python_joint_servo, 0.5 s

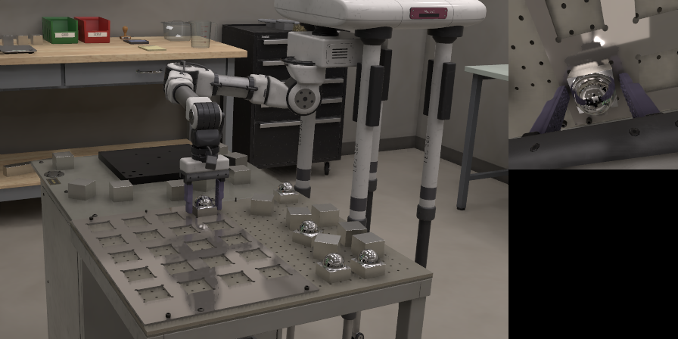R joints 19 98 -93 103 -84 85 -6, 668 273 22, 1 2 -100, 100 -1 1, 66. Torso joints 542. Base. Camera 1340 1790 619, -45 -85 -29, -89 46 4
arm.servo_j([0.336, 1.702, -1.615, 1.796, -1.459, 1.476, -0.109])
arm.gripper.move(0.066)
torso.move(0.542)
base.move(0.000, 0.000, 0.000)

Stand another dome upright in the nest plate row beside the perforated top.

arm.servo_j([0.354, 1.787, -1.493, 1.848, -1.348, 1.571, -0.041])
